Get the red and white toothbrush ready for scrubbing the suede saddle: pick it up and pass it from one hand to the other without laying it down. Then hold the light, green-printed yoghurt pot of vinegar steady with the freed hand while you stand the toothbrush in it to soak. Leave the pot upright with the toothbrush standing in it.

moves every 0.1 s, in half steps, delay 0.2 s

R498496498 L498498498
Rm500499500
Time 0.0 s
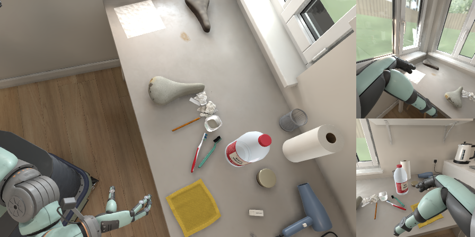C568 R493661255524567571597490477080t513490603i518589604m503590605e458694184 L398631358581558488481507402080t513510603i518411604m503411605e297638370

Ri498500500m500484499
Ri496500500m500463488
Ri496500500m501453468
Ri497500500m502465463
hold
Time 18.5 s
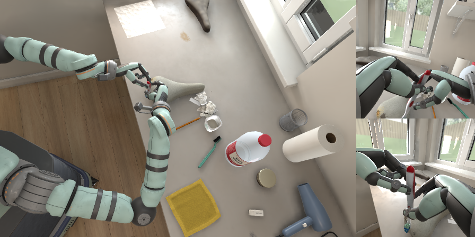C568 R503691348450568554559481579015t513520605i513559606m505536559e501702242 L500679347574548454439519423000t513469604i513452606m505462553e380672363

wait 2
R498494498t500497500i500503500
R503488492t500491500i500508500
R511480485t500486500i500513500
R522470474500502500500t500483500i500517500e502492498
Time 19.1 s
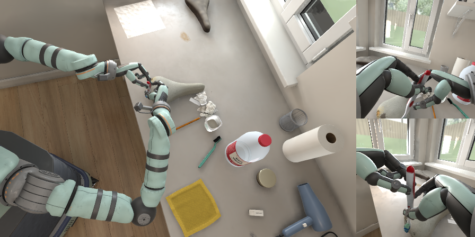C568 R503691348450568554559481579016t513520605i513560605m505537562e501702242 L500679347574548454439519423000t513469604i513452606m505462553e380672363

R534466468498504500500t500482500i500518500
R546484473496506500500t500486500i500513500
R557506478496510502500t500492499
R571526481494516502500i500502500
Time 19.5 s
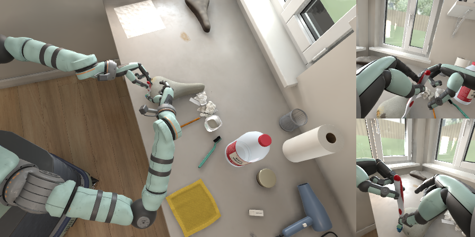C568 R508686343451568554560482578044t513501605i513579605m505537562e501700240 L500680347574548454439519423000t513469604i513452606m505462553e380673363

R583538480492520503500
R589544480492522503500
R591544480490524503500e499512514
R591544480490524501500e501510520
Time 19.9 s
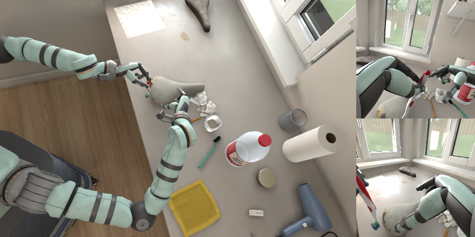C568 R524691339455570556568487572054t513494604i513585605m505537562e501700239 L500679347574548454439519423000t513469604i513452606m505462553e380672363

R589546480492522501500
R591548480492522503500
R591546482490524503500
R589544482490524501500
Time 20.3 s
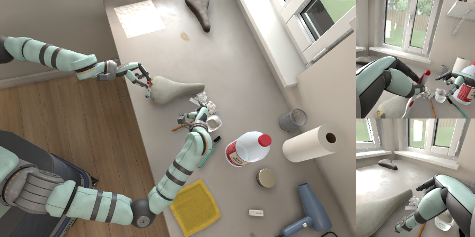C568 R545702335463572558579493560054t513493604i513584605m505537562e501702242 L500680347574548454439519423000t513469604i513452606m505462553e380672363

R585542482492522501500
R571536485492518501500
R553526488494514500500
R532514492496510498500
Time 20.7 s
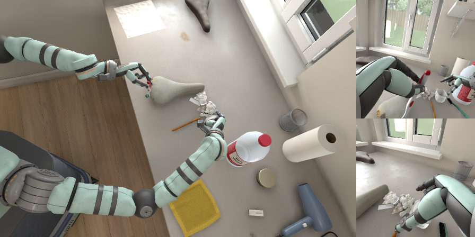C568 R566713331470575559588498547054t513493604i513584605m505537562e502701249 L500679347574548454439519423000t513469604i513452606m505462553e380672363

R514504495498506498500 L496496496
hold
hold
R496496500
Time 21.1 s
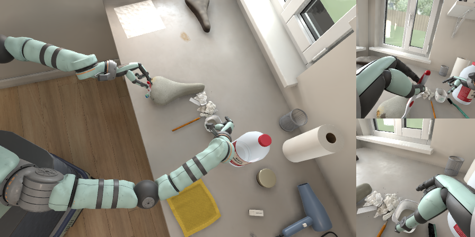C568 R574717329474577559591500541054t513493604i513584605m505537562e503699255 L500679346574548454439519423000t513469604i513452606m505462553e380672363

hold
hold
Rt500499500i501502500m500500504
Rt500498500i503503500m499504520
Rt500497499i504504499m498524537
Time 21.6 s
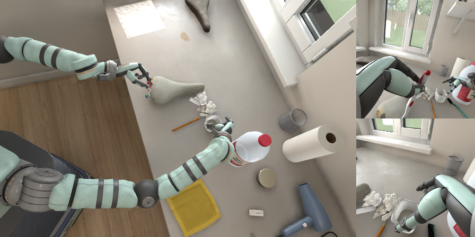C568 R575717329474577558592500540054t513493604i513584605m505537562e503699255 L500679346574548454439519423000t513469604i513452606m505462553e380672363

Ri504503499m498544536
Rm499544522
Rt500499500
Rt500499500m500516500
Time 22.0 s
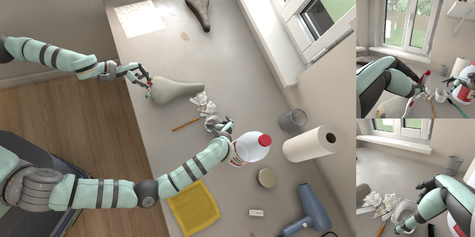C568 R575717329474577559592500540068t513491604i516587605m503557599e503699255 L500679346574548454439519423000t513469604i513452606m505462553e380672363

Rm500508500
hold
R496498498
R496510498
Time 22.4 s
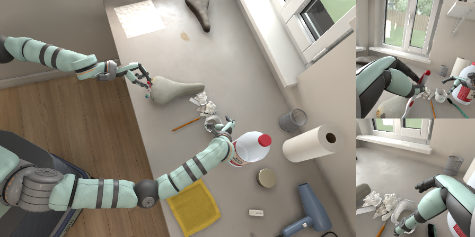C568 R575717329474577559592500540080t512489603i517586605m503588605e503699255 L500679346574548454439519423000t513469604i513452606m505462553e380672363

R496524498500498500500
R496534500
R496540500500498500500
R496542500
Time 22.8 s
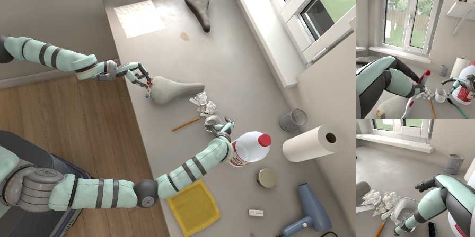C568 R575721329474577558591500541080t512489603i517586605m503590606e503701256 L500679346574548454439519423000t513469604i513452606m505462553e380672363

R494534500
R494524498
R496516498
hold
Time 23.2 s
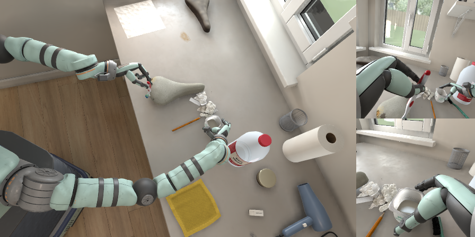C568 R574730330473577558591500542080t512489603i517586605m503590606e501705257 L500679346574548454439519423000t513469604i513452606m505462553e380672363

R496498498
hold
Rt500505501i500496500m500494500
Rt500511501i500491500m500489500
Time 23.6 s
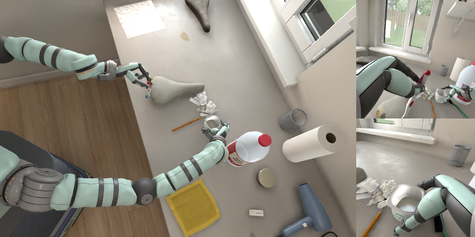C568 R574733330473577558591500542080t512489603i517586605m503590606e501706257 L500679346574548454439519423000t513469604i513452606m505462553e380672363

Rt500513501i500492500m500489500
Rt500513500i500495498m500489499
Rt500511500i500493499m500488500
Rt500502500i500501500m500499500
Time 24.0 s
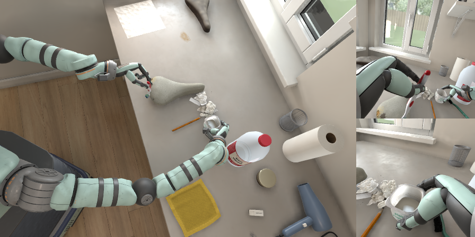C568 R574733330473577558591500542067t513499605i517577606m503580606e501706257 L500679346574548454439519423000t513469604i513452606m505462553e380672363

Rt500504500i500499500m500501500
hold
Rt500506500i500496500m500498500
Ri500495500
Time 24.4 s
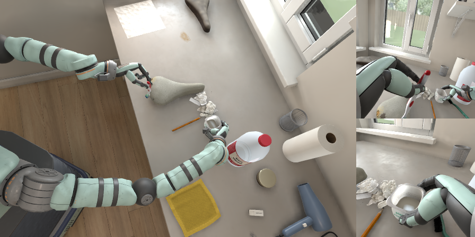C568 R574733330473577558591500542057t513505604i517575606m503574605e501706257 L500679346574548454439519423000t513469604i513452606m505462553e380672363

Rt501505500m500497500
hold
Rt501506500
R496494498
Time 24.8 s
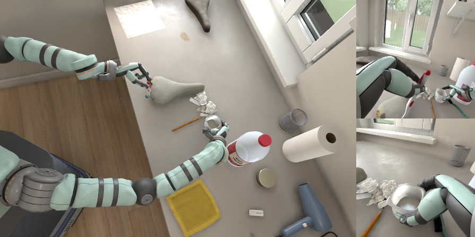C568 R574733330473577558591500542054t512507604i517574605m503573605e501706257 L500679346574548454439519423000t513469604i513452606m505462553e380672363

R496488498
R494480498
R492472497
R488472495
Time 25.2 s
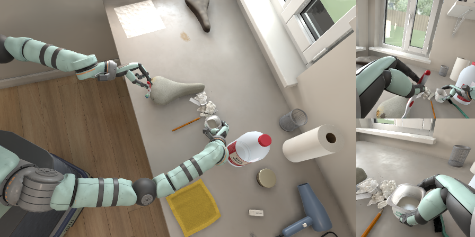C568 R575732330473577558591500542053t513507604i517574605m503573605e501706257 L500679346574548454439519423000t513469604i513452606m505462553e380672363

R480474493500498498500
R470478494
R458486495500498500500
R444492496500496500500
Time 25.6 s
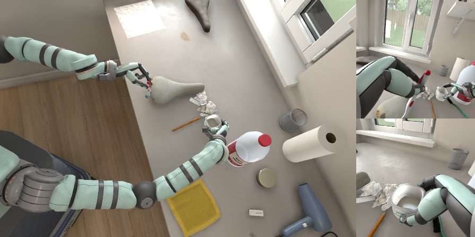C568 R572728329473577558591500542053t513507604i517574605m503573605e501705254 L500679346574548454439519423000t513469604i513452606m505462553e380672363

R434494496500494500500
R430494499500494502500
R430494501502494502500
R430496503502494500500
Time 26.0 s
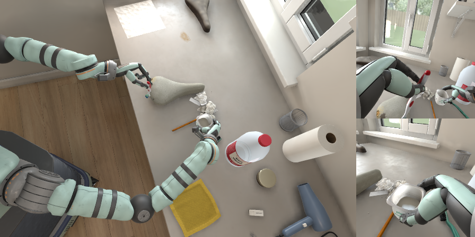C568 R561726328473578557590499544053t513507604i517574605m503573605e499707243 L500679346574548454439519423000t513469604i513452606m505462553e380672363

R430498503500492502500
R430498503500492502500
R430496503500494500500e489512481
R430496503500492500500 L496496500500498500500
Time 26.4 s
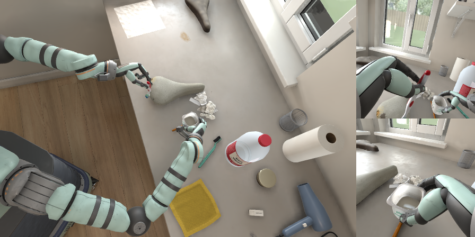C568 R546726329470577556588500548053t513507604i517574605m503573605e497708234 L500679346574548454439519423000t513469604i513452606m505462553e380672363

R430498505500492502500 L496496500498498500500
R430500509500492502500 L498496502494496500500
R433502511500492500500 L499496510490492503500
R433502511502490500500 L497494518482488505500
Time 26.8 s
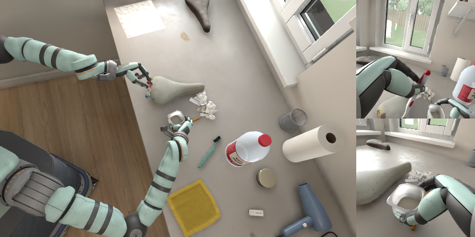C568 R531727330467577554585500552053t513507604i517574605m503573605e494709228 L500679347575548454440518422000t513469604i513452606m505462553e380672363

R433502511502490500500 L498494524476482506500
R433502514500492500500 L498498526472480506500
R435502520498492502500 L496500528470478506500
R440502528500492502500e504514524 L494504530470478508500
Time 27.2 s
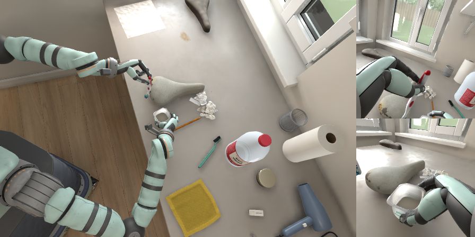C568 R517728333464577553582499558053t513507604i517574605m503573605e493711226 L500679350577545455447506415000t513469604i513452606m505462553e381672362

R442502534500492500500e504520532 L492508531470478508500
R450504535500494500500 L490512529470478506500
R462504535500496500500 L490516531470478506500e502494496
R474504526500496500500 L488522529470478508500
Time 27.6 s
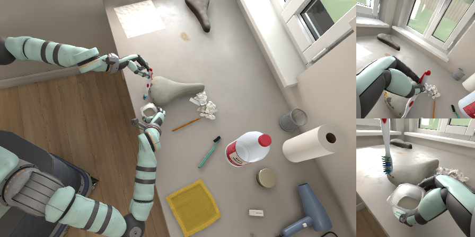C568 R503730339461577550578500562053t513507604i517574605m503573605e493713230 L500680357582539458462483409000t513469604i513452606m505462553e382672361

R483506515t499505500 L486526527472478508500
R490506507 L484528525474480508500
R496504502 L483528521476482506500
L487524515480486505500
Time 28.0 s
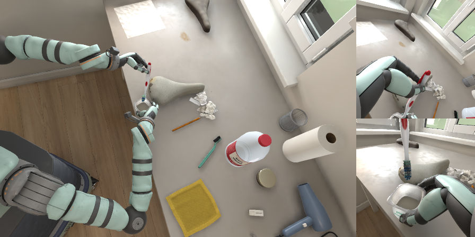C568 R497732344459577549577500564053t513507604i517574605m503573605e494716235 L498686364587535464479461410000t513469604i513452606m505462553e381672361

L491516509486492503500
L492506505492496503500
L494500502498498500500
Rt501505500 L496496498
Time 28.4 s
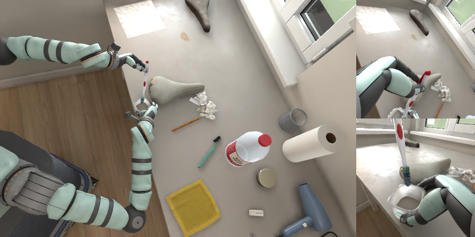C568 R497733345459577549577500564053t512507604i517574605m503573605e493717236 L496692368589533468489447416000t513469604i513452606m505462553e381674362

hold
hold
L496502498500498502500
L496508496500496502500
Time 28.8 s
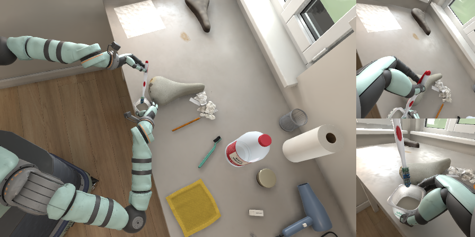C568 R497733345459577549577500564053t512507604i517574605m503573605e493716236 L496692369589533469490446416000t513469604i513452606m505462553e381674362

L495520492500492504500
L493532490500490506500
L493538488501488508500
L495542486501486510500e517500481
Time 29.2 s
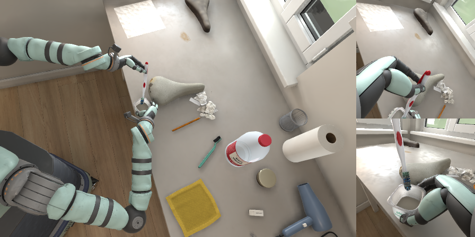C568 R497733345459577549577500564053t512507604i517574605m503573605e493716236 L496695368589534472494446416000t513469604i513452606m505462553e381675362

L495538488501486508500e517498481
L495532490500488506500
L495524492500492506500
Rt502505500i500496500 L494518494500494504500
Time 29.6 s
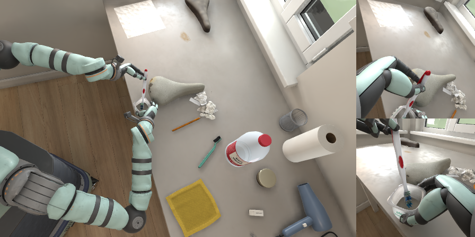C568 R497733345459577549577500564053t512507604i517574605m503573605e494717236 L496705366590540481506446416000t513469604i513452606m505462553e384675359

L494510496500494504500
L496504496
L498500496
hold
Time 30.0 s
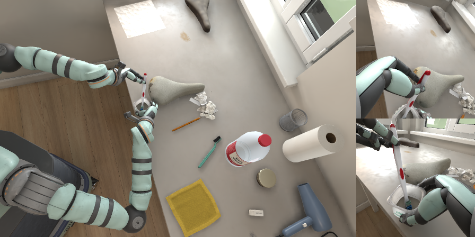C568 R497733345459577549577500564053t513507605i517573605m503573605e494717236 L495710366589543486512447416000t513469604i513452606m505462553e385676357

hold
hold
Lt502490497i502510497
Lt499500500i500501500
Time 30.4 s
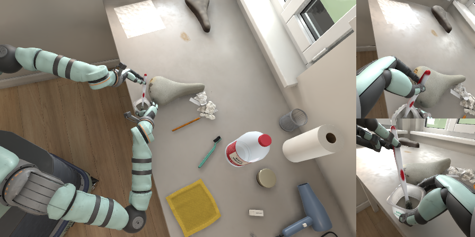C568 R497733345459577549577500564053t513507605i517573605m503573605e494717236 L495710365589544486513447416000t513469604i513452606m505462553e386676357

Lt500501500i500499500
Lt500502500i500499500
Li500498499
Rt499505500 Lt500502499i499498499
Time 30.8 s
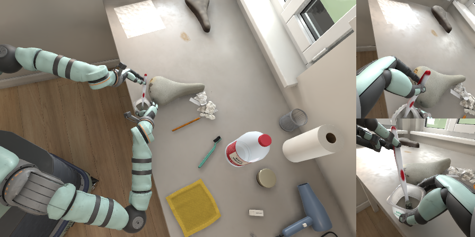C568 R497733345459577549577500564053t513507605i517573605m503573605e494717236 L495710365589544486513447416002t513471605i513451606m505462553e386676357

Lt500508499i499492499m500501503
Lt500513500i499487500m500502504
Lt500517500i500484500m500501506
Lt500512500
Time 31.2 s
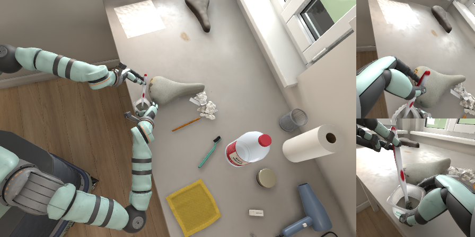C568 R497733345459577549577500564053t513507604i517573605m503573605e494717236 L495710365589544486513447416006t513474604i513448605m505463554e386676357

Lm500499505
hold
hold
Lm500500501
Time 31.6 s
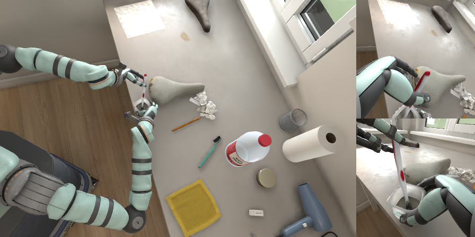C568 R497733345459577549577500564053t512507604i517573605m503573605e494717236 L495710365589544486513447416028t513489604i513432605m505464560e386676357

hold
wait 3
L490494501
L482488501
L468482504e480478523
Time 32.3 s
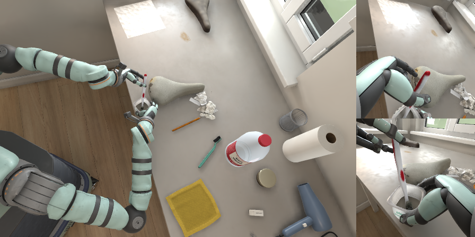C568 R497733345459577549577500564053t512507604i517573605m503573605e494717236 L495710365589544486513447416030t513490604i513432605m505463562e386676357

L454476505e466468536
L444472506e459468541
Rt502505500 L438468508498500500500e453474543
L433464511
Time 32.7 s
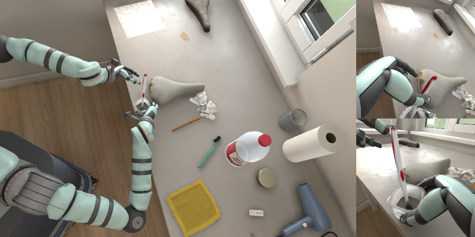C568 R497733345459577549577500564053t512507604i517573605m503573605e494716236 L488707366589543486513447416030t513490604i513432605m505463562e380671363

L428464509
L438468506
L458476505
L478486503
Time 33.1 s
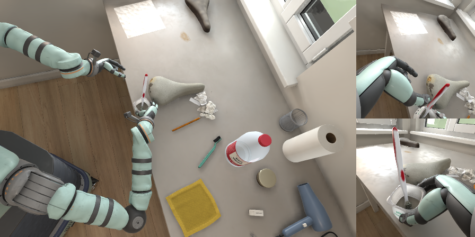C568 R497733345459577549577500564053t513507605i517573605m503573605e494717236 L474700369589543486513447416030t513490604i513432605m505463562e368665372

L490492501
hold
Rt499505500
hold
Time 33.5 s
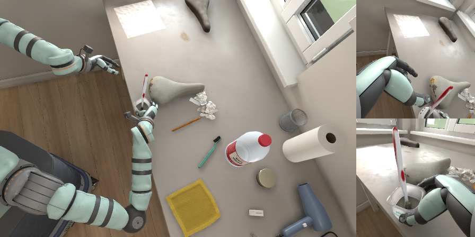C568 R497733345459577549577500564053t513507605i517573605m503573605e494717236 L470698369589543486513446417030t513490604i513432605m505463562e363662375

hold
R498494498
R500490498
R500486496
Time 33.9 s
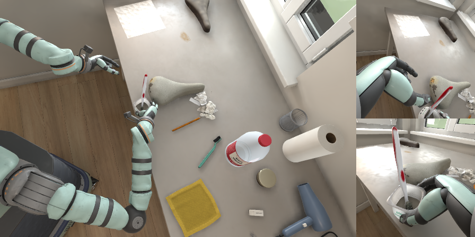C568 R497733345459577549577500564053t512507604i517573605m503573605e494717236 L470698369589543486513446417030t513490604i513432605m505463562e363662375

R505482490
R513482481502502500500
R522484472
R530486466500504500500
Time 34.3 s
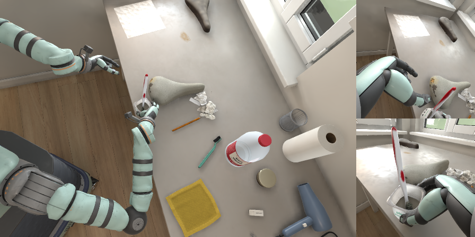C568 R498730343459577549577500564053t512507604i517573605m503573605e494715235 L470698369589543486513446417030t513490604i513432605m505463562e363662375

R538486463500506500500
R544486465500506500500
R548488471500506500500
R551490481500506498500
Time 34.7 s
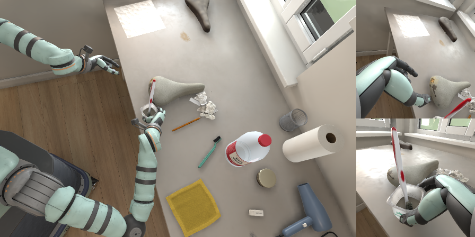C568 R506728336461577551579500561053t512507604i517573605m503573605e493712228 L470698369589543486513446417030t513490604i513432605m505463562e363662375

R553492486500508498500e502500506
R555494486500508500500e503502510
R553494486500508500500e505498512
R553492488500508498500e507496512
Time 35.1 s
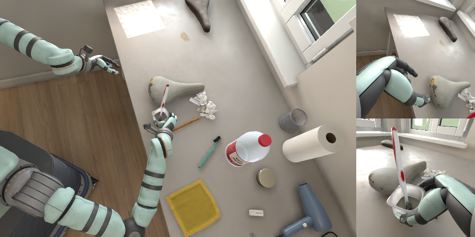C568 R518727332463577553582500557053t512507604i517573605m503573605e493710226 L470698369589543486513446417030t513490604i513432605m505463562e363662375

R553492490500508498500t502505500e509496515
R556494492500506500500e509496519
R556494492500506500500e510496523
R556494494500506498500e510498525
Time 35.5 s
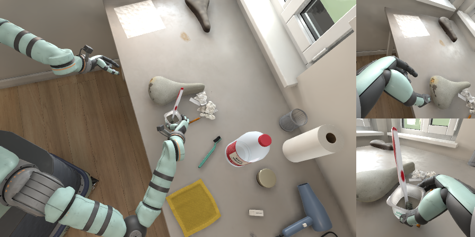C568 R531726330466577554585500553053t513507605i517573605m503573605e494709228 L470698369589543486513446417030t513490604i513432605m505463562e363662375

R554494494500506498500e510500529 L496498498
R554496494500506500500
R554496496500506500500
R556496496500506498500t499505500
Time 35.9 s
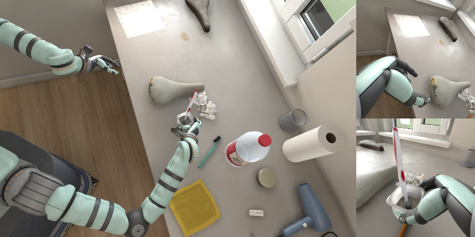C568 R544726329468577556587500549053t514507605i517573605m503573605e496708232 L470698369589543486513446417030t513490604i513432605m505463562e363662375

R556496496500506498500
R554496496500506498500
R554496498500506498500
R554498500500506498500
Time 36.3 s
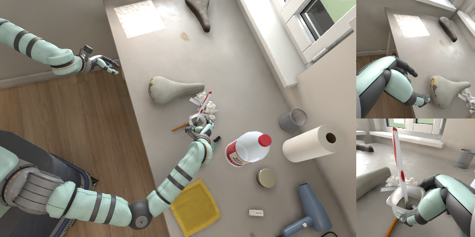C568 R557726329470577557589500546053t513507605i517573605m503573605e498707239 L470698369589543486513446417030t513490604i513432605m505463562e363662375

R550498501
R542498499500504500500
R532504500
R520510503
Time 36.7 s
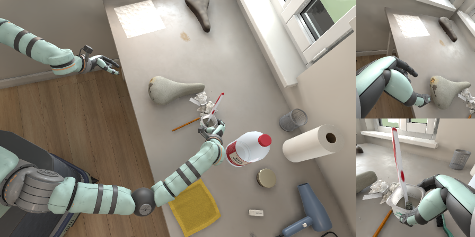C568 R569727329472577558590500543053t512507604i517573605m503573605e501705249 L470698369589543486513446417030t513490604i513432605m505463562e363662375

R510514503500502498500
R504514502
R500510500
R496504500
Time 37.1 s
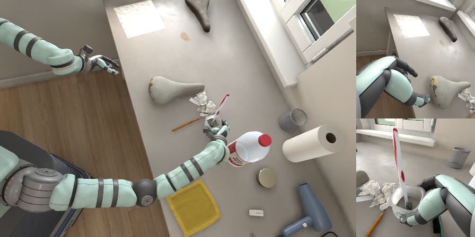C568 R574730330473577558591500542053t512507604i517573605m503573605e501704256 L470698369589543486513446417030t513490604i513432605m505463562e363662375

R496502500
R496502498
R496500498
hold
